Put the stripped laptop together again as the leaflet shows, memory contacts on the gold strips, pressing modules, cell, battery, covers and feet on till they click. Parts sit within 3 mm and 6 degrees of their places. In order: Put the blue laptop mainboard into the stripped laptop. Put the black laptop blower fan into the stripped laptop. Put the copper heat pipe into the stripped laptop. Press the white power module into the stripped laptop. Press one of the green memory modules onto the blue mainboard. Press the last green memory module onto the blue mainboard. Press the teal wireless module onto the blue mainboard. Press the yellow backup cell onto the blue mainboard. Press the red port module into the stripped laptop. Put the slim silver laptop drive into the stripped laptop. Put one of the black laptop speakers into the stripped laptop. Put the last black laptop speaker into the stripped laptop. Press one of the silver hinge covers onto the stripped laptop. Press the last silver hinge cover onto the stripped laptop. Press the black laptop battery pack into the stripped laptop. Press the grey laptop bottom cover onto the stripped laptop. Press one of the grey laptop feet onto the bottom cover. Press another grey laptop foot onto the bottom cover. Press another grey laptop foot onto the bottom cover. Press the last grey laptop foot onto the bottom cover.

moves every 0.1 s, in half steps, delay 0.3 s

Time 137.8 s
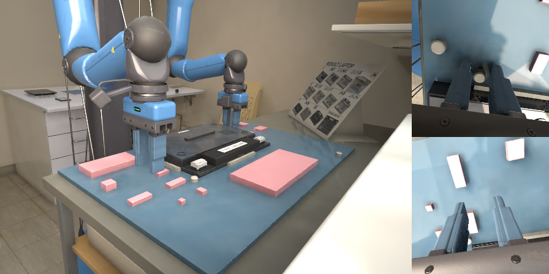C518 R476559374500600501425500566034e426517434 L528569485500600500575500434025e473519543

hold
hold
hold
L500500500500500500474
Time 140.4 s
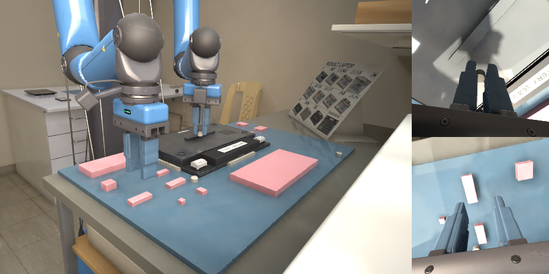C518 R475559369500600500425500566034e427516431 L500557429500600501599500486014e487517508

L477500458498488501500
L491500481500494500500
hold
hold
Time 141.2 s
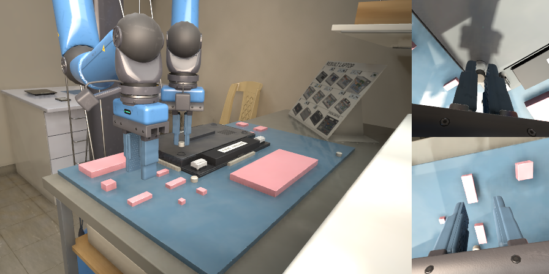C518 R475559369500600500425500566034e427516431 L490558409500600500600500507014e485509488

L499508502
L499510502
L499510502
L500510500
L500510500498500499500
L500510500
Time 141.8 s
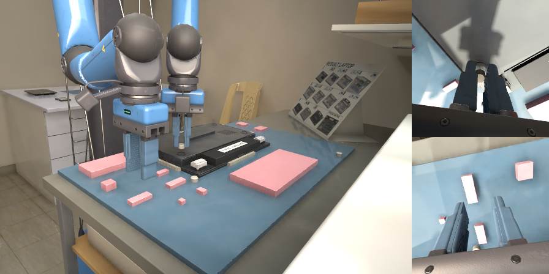C518 R475559369500600500425500566034e427516431 L490559409500600501600500507014e485509488

L500512500
L500512500
L500512500
L499516502
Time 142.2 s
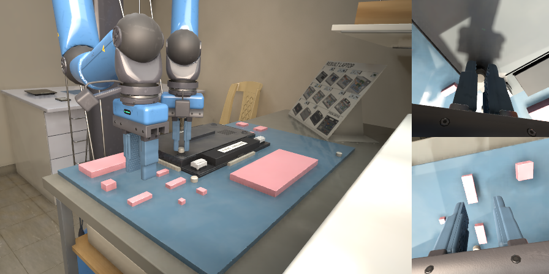C518 R475559369500600500425500566034e427516431 L490562410500600500600500507014e485510489

L499510502
L499502502
hold
hold
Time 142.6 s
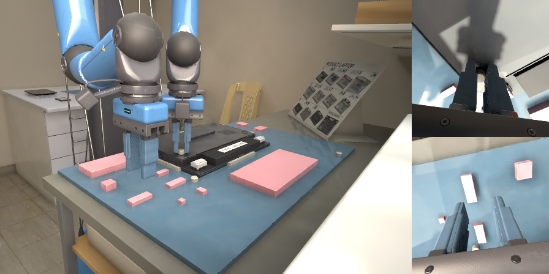C518 R474559369500600500425500566034e427516431 L490563409501600499600499507014e485509489

hold
L499500502502500501510
L499500502502500501508
hold
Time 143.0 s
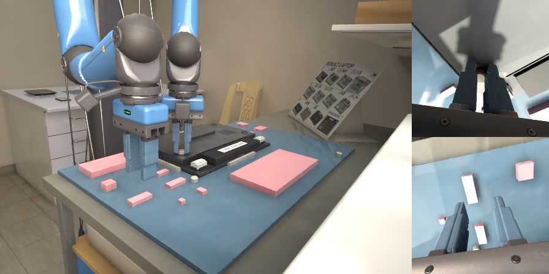C518 R475559369500600500425500566034e427517431 L490562409500600500600500507014e485510489

hold
hold
L500494500
L500486500
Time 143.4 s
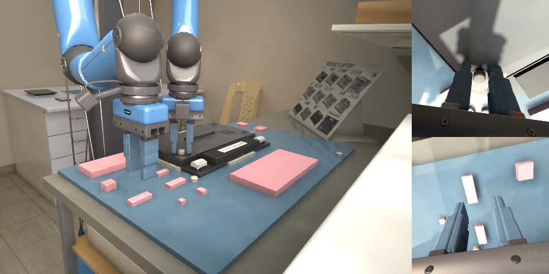C518 R475559369500600500425500566034e427516431 L490563409500600500600500507022e485509489

L502482501
L506484514500498500512
L512490537
L523498568500494500500
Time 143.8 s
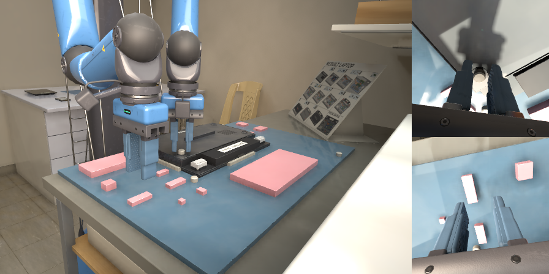C518 R475559369500600500425500566034e427516431 L490561410500600500600500507022e485509489

L537500599500492500500
L545500620500490500500
L547502627500488500500
L549502628502488501500
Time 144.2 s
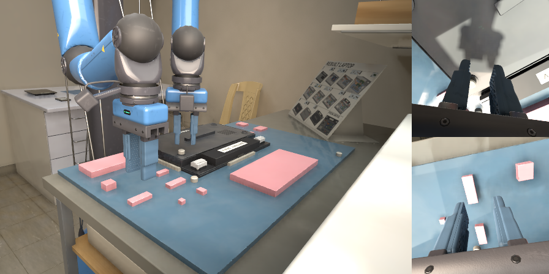C518 R475559369500600500425500566034e427516431 L493559417500600500600500509034e486513496

L548500630502490501500
L548500630501490498500
L548502632502488499500
L548502632502488501500
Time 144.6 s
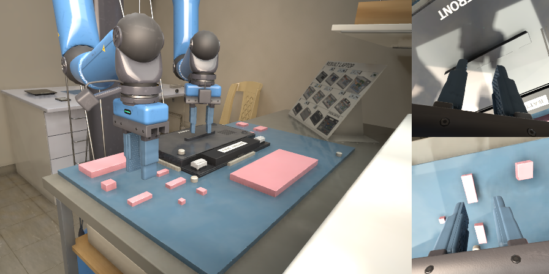C518 R475559369500600500425500566034e427516431 L503559445500600499598500517034e485520520

L548502630502490501500
L545500620502490499500
L540500608501490498500
L530502580501494498500
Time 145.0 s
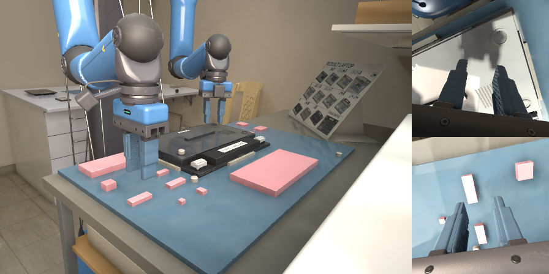C518 R475559369500600500425500566034e427516431 L513559473499600499597501525034e478520542

L517502547502496499500
L510502522
hold
hold
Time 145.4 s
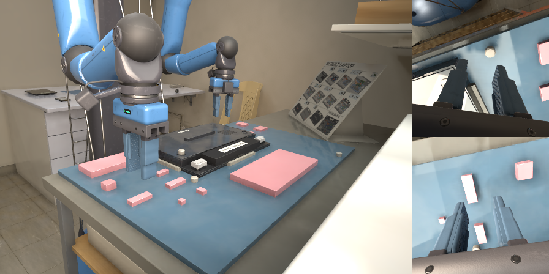C518 R475559369500600500425500566034e427516431 L521559496499600499595501531034e464517550

hold
hold
L500502500501500498492
L500508500
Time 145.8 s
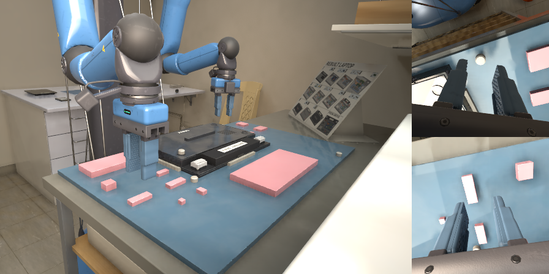C518 R475559369500600500425500566034e427516431 L522559499500600500595500532034e462516549

L500520500500500500500
L500532500
L500538500
L500536500
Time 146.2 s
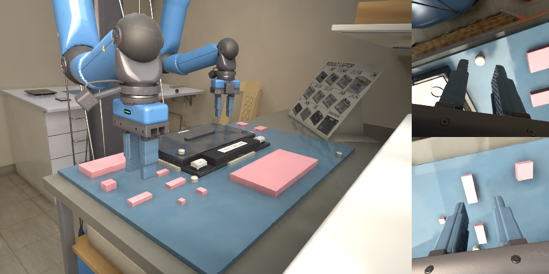C518 R475559369500600500425500566034e427516431 L522561499500600500595500532026e462516550

L500524500
L500512500
hold
hold
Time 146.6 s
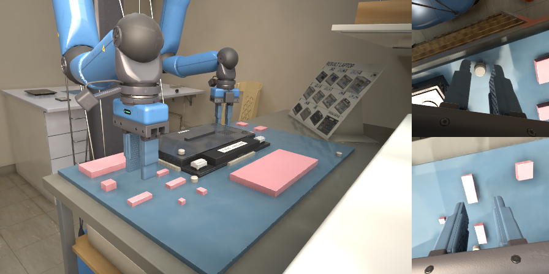C518 R475559369500600500425500566034e427516431 L522568499500600500595500532026e462516550

hold
L500500500500500500474
hold
hold
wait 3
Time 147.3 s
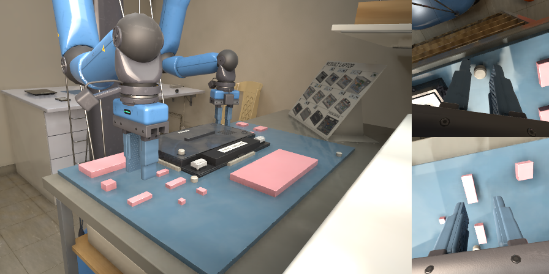C518 R475559369500600500425500566034e427516431 L522569499500600500595500532026e462516550

R501500502 L498492499
R507502504 L498482499
R521502515 L492464485
R542504527 L482444463
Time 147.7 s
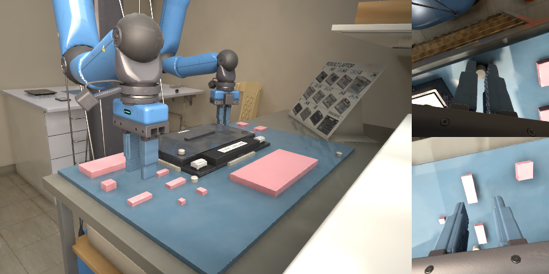C518 R475559369500600500425500566034e427516431 L522569499500600500595500532014e462516551

R562506542 L471448443
R578506553 L461470428
R580504554 L464488433
R569502546 L478496456
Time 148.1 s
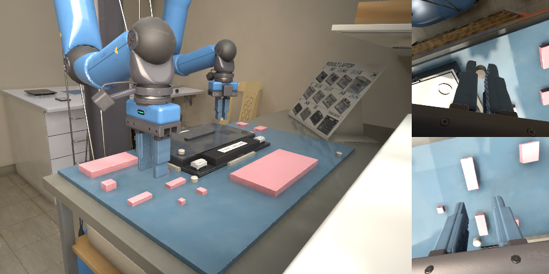C518 R481560373500600500425500566034e428516432 L519560493501600500595499532014e465517551

R548500534 L487500479
R527498521 L494500494
R510498509
hold
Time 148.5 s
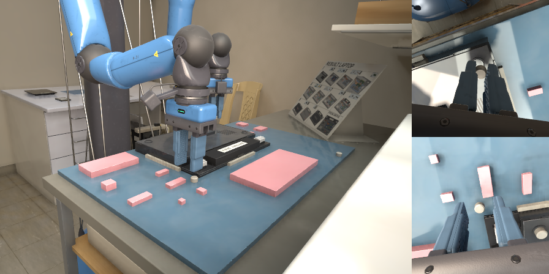C518 R497561384499600500425500566034e434515433 L513557481500600500595500532014e473519548

R500500500
hold
hold
R500500500500500500492 L500500500
L500504500
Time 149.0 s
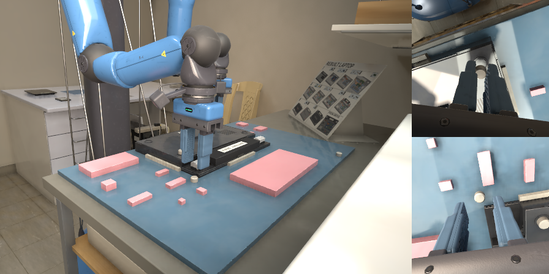C518 R499561386500600500425500566034e436515433 L513557481500600500595500532014e474519548

R500502500 L500508500
R500508500 L499510502
R500518500 L499510502
R500526500 L500510500
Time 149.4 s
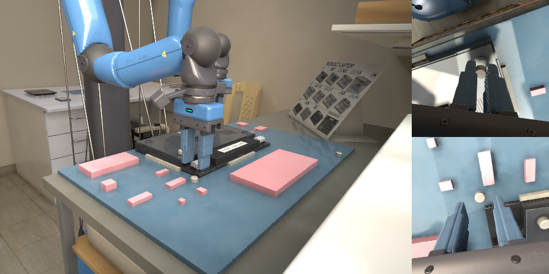C518 R499561386500600500425500566034e436515433 L513558481500600500595500532014e474519548

R500530500 L500510500
R498530499 L500512500
R498520499 L498512499
R500510500 L498512499
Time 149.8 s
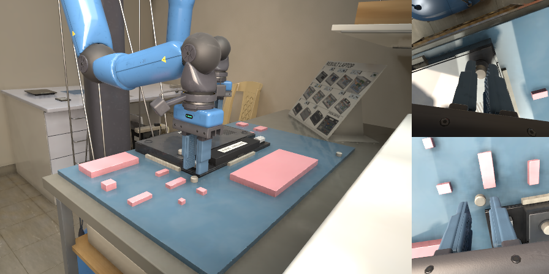C518 R499564386500600500425500566026e436515434 L513560481500600500595500532014e473519548

L500512500
L499514502
L499508502
L498502501
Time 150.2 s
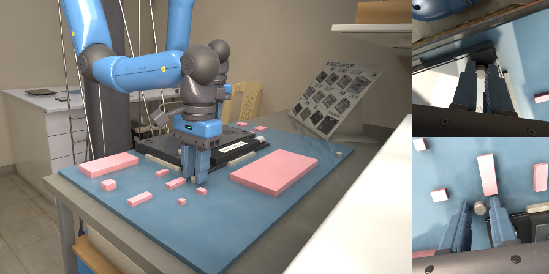C518 R499569386500600500425500566026e435515434 L513562481500600500595500532014e473518549

L498500499
hold
hold
hold
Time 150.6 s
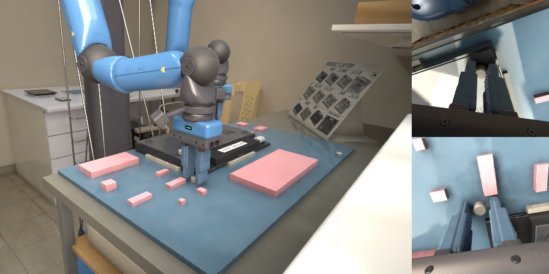C518 R499569386500600500425500566026e435515434 L513563481500600500595500532014e473518549

hold
R500500500500500500474 L498500499500500500510
L498500499500500500508
hold
hold
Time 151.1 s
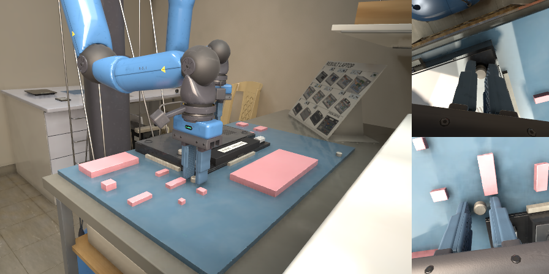C518 R499569386500600500425500566026e435515434 L513563481500600500595500532014e473518549

hold
hold
hold
hold
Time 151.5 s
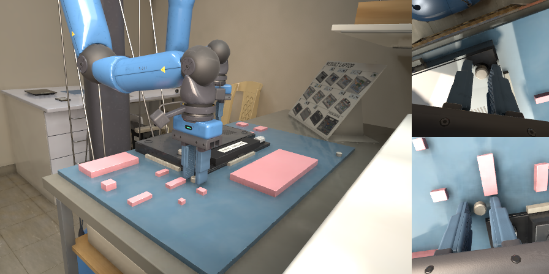C518 R499569386500600500425500566026e435515434 L513563481500600500595500532022e473518549

hold
hold
R500492500 L499496502
R500482500 L499492502
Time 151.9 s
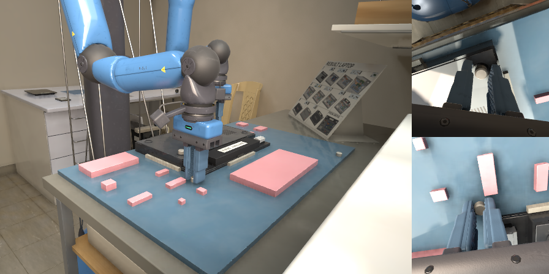C518 R499569386500600500425500566014e435515434 L513563481500600500595500532022e473518549

R493464508 L500486500
R483444522 L502480499
R468448544 L512482493500500500512
R450470568502500501500 L527490485500498500500
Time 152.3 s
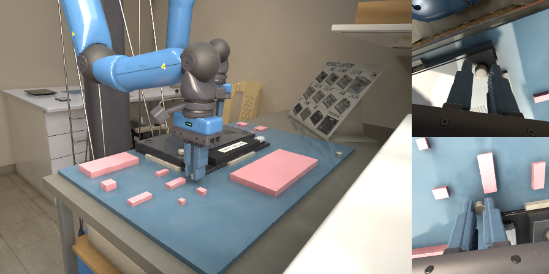C518 R499566386500600500425500566013e435515434 L513561481500600500595500532022e473518549

R438488586 L552496472500496500500
R432498594 L580498457500492500500
R428502597 L600500447500490500500
R428502597 L609500443500490500500
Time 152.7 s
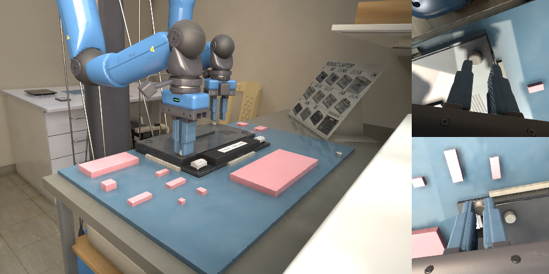C518 R491557398500600500425501566013e428518440 L517559479500600500594500533023e475519545

R435502591 L612500440500492500500
R445502577 L612498440501492498500
R460502555 L612498440501490498500
R478502531 L613498438499490498500
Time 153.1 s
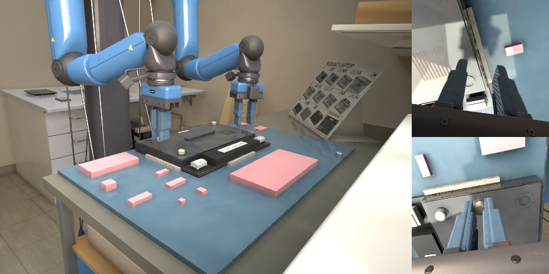C518 R475557418500600499425501566013e409520453 L539559467499600500592501540034e487520528

R490500514 L615500437499490498500
R497500503 L615500439498490499500
L610498442498490499500
L604498446501490498500
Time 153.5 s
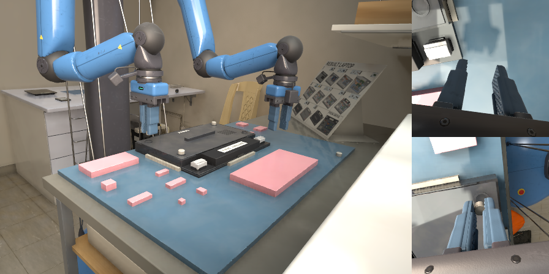C518 R468557428500600500425500566013e397519458 L564558455500600500589500546034e505515511

L593498449501492498500
L578498457499494498500
L566498464499494498500
L546500472
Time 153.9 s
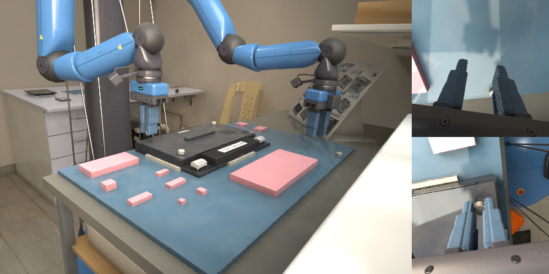C518 R468557428500600500425500566013e396519458 L588559443499600501585500552034e525501496

L526498483499498498500
L511500493
hold
hold
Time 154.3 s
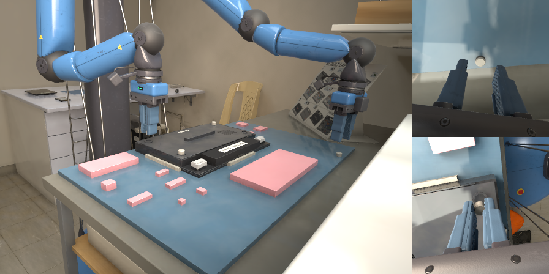C518 R468557428500600500425500566013e396519458 L601559436499600501583500555034e540483486

hold
L500500500
hold
hold
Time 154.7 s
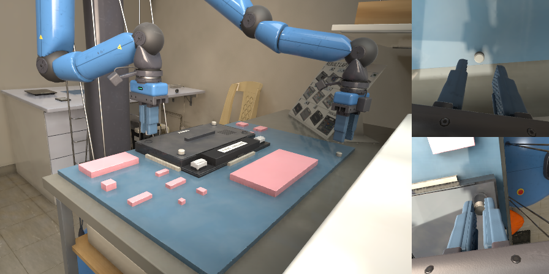C518 R467557428500600500425500566013e396519458 L601558435500600500583500556034e541480484

R500500500
R500502500
R498506499
R498510499
R500512500
R500510500
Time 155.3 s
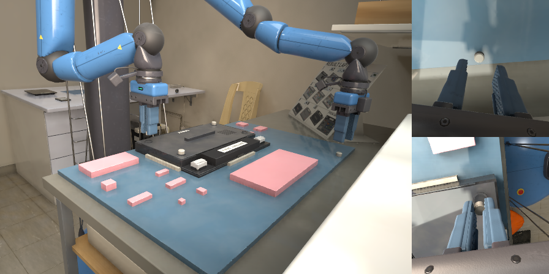C518 R468558428500600500425500566013e396519458 L601558435500600500583500556034e541480484

R500510500
R498512499
R498512501
R500512500
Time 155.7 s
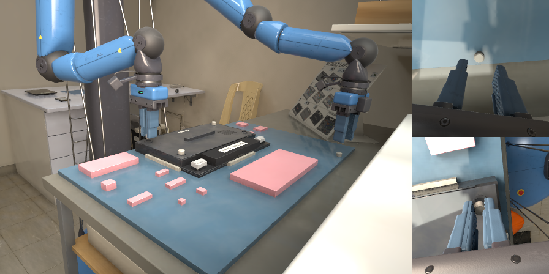C518 R468560428500600500425500566013e396519458 L601558435500600500583500556034e541480484

R500512500
R500516500
R500512500
R500504500
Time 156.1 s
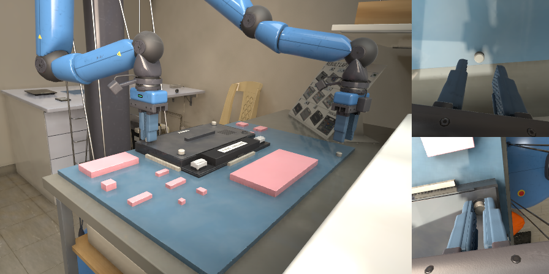C518 R467562428500600500425500566014e395519459 L601558435500600500583500556034e541480484

R500502500
hold
hold
R500500500
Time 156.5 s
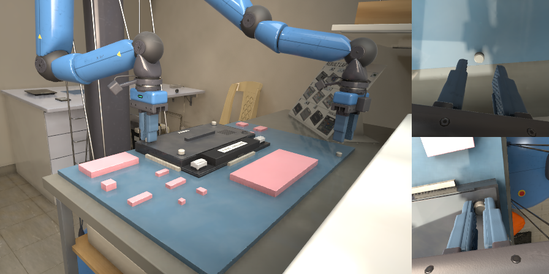C518 R467562428500600500425500566014e395519459 L601558436500600500583500556034e541480484

hold
hold
hold
hold
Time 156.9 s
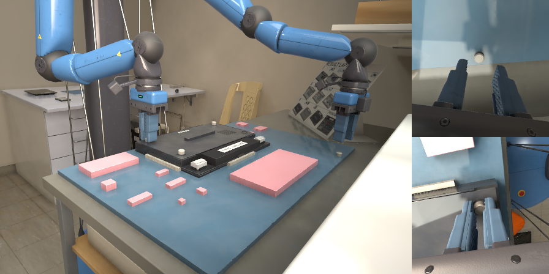C518 R467562428500600500425500566014e395519459 L601558435500600500583500556034e541480484

hold
hold
hold
R500500500500500500510
R500500500500500500508
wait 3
R500498500
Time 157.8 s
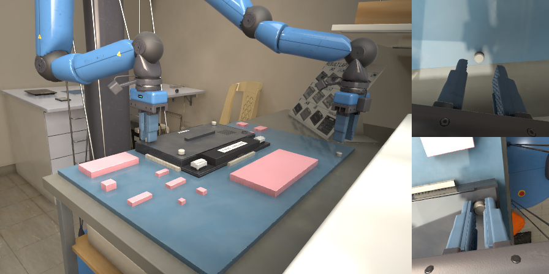C518 R467562428500600500425500566022e395519459 L601558435500600500583500556034e541480484

hold
R501494498
R499492498500500500538
R495494484
R488496463
R481494433
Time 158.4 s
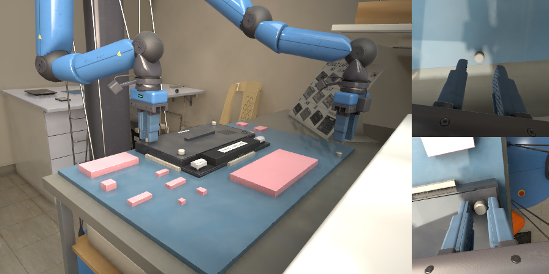C518 R467562428500600500425500566022e395519459 L601558435500600500583500556034e541480484

R471490410
R470480405
R472472412
R481474438
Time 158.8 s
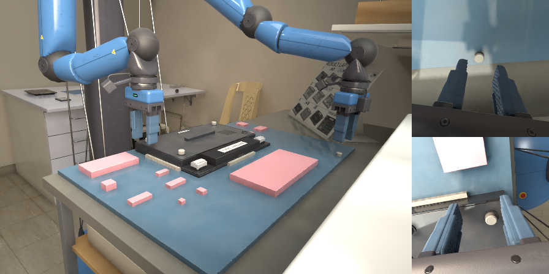C518 R465561420500600500425500566058e398519460 L601558435500600500583500556034e541480484

R489484467
R495492488
hold
hold
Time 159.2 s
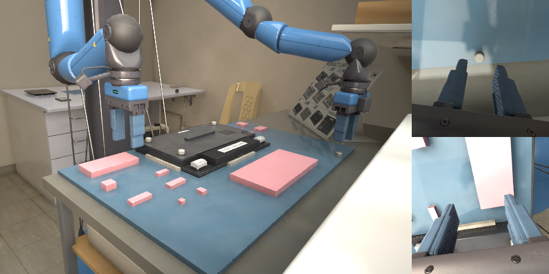C518 R460556402500600501425500566060e406520457 L602559435500600500583500556034e541480484

hold
L498500499500500500492
L498502501
L498506501
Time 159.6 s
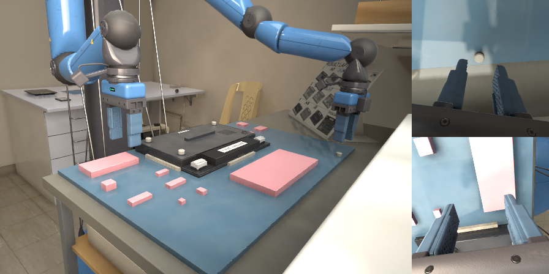C518 R459555400500600500425500566060e407520456 L601558435500600500583500556034e541480484

L498506499
L498504499
hold
hold
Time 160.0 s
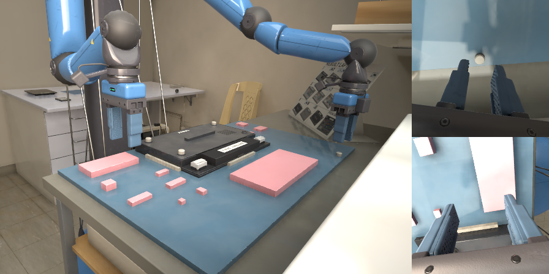C518 R459555400500600500425500566060e407520456 L601559436500600500583500556026e541481485

L500500500
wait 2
R500500500 L500500500
R500510500e500510500 L500510500e502508501
R500526500e500526500 L500524500e502526501
R500538500e500538500 L500538500e500538500
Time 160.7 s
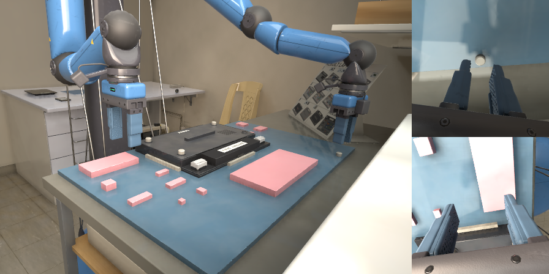C518 R459555400500600500425500566060e407520456 L601560435500600500583500556026e541480484

R500538500e500542500 L500540500e500540500
R500528500e500534500 L500530500e500534500
R500512500e501518498 L500512500e500518500
hold
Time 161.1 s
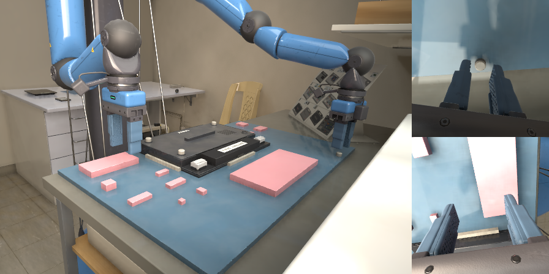C518 R459560400500600500425500566060e407525456 L601565436500600500583500556026e541485484

hold
hold
hold
L500500500500500500474
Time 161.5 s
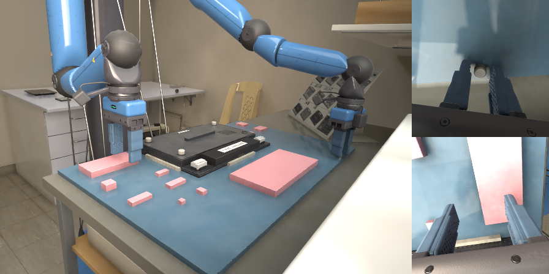C518 R459564400500600500425500566060e407530456 L601569435500600500583500556026e541489484

hold
hold
hold
hold
